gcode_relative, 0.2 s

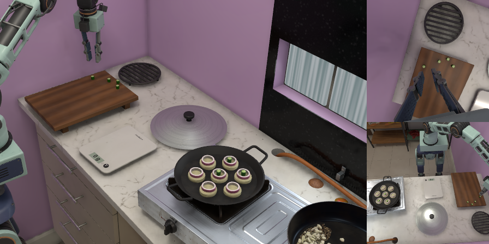R 578 389 159, 5 4 -100, 57 -82 -1, 26. Base. Camera -231 -1235 1101, 50 65 -57, 80 -60 2

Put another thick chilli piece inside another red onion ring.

G91 G1 X-0.5 Y13.6 Z-29.7 A0.0 B0.0 C1.1 S25.9
